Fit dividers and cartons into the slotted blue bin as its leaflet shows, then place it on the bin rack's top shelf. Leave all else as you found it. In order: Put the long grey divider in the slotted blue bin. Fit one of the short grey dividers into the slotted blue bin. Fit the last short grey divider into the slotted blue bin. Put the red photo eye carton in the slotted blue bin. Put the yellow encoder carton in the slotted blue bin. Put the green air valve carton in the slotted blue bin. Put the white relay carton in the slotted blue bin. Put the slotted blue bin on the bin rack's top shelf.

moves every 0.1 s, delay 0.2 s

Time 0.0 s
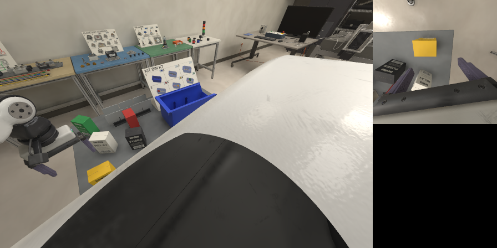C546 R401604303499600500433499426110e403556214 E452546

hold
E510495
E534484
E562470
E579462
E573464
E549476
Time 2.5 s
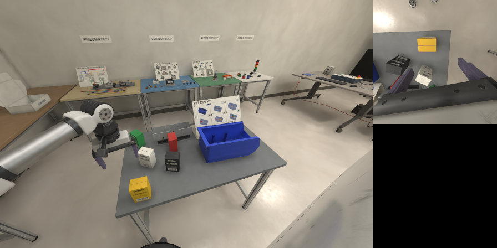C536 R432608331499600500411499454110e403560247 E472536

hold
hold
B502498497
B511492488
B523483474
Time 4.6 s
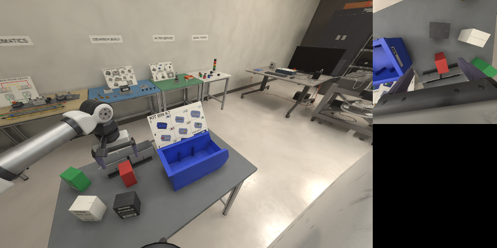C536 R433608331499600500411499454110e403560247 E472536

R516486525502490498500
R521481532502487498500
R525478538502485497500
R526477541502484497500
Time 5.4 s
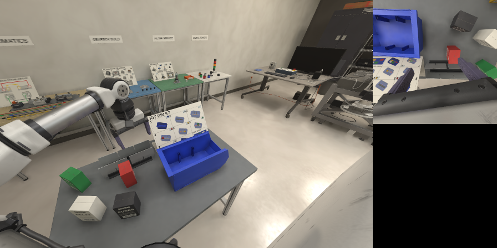C536 R446595352505600504429506430110e409552268 E472536

R524478538503485497500e517499536
R521481534502486497500e518494530
R516486525502489498500e516492521
R511491517501493499500e511494513
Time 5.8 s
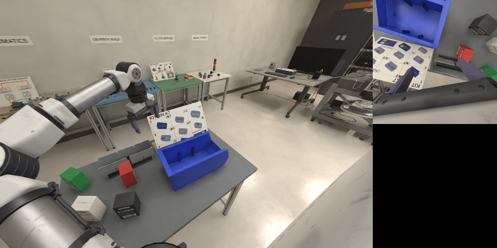C536 R456586368508599509447512416110e416550283 E472536

R505495508501497499500
hold
R500500500
hold
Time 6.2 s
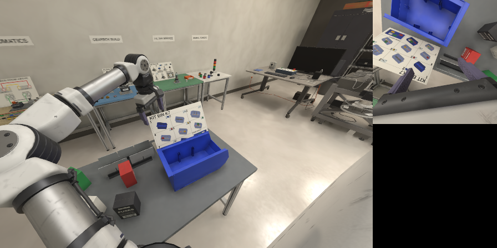C536 R461582376509599512458514411110e421547290 E472536

hold
R493507502500497500460
R485514503499493500460
R475524505498488501460
R468531507497485501460
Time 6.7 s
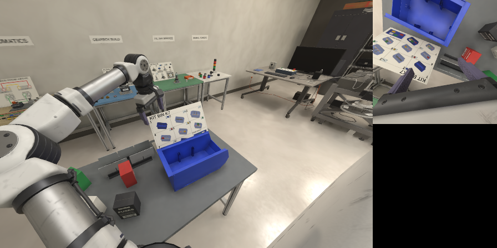C536 R460582377509599512459515410110e421548290 E472536

R463536508497483500460
R460538509497481500460
R460538508497481501469
R460538508497481501500
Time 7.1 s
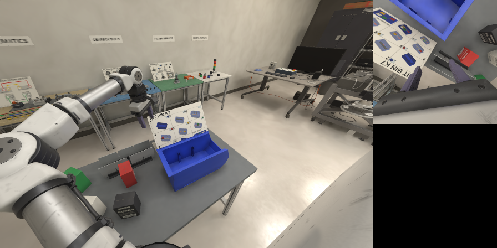C536 R448594379506599510477511403061e418552289 E472536

R461538508498481501500
R460539509498481501500
R461539509497481501500
R461538508497481501500
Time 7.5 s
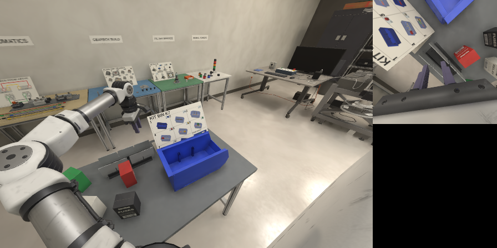C536 R432609382503600507504507400030e416559290 E472536

R461538508497481501500
R461537508497482501500
R463536508498483501500
R467532507498484501500
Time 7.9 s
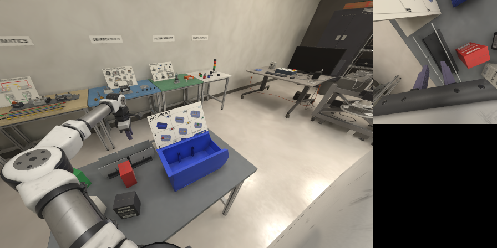C536 R416625386501600503530503405030e417567294 E472536

R475524505499488501500
R484515504499492500500
R492508502
hold
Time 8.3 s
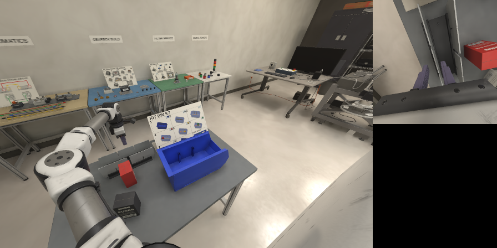C536 R403638389500600500550500413030e420575300 E472536

R500500500500500501500
hold
hold
hold
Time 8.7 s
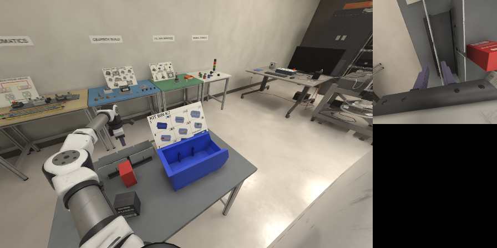C536 R401640389500600500553500415030e421577302 E472536

hold
R500509497
R500519494
R500528494
R500528496
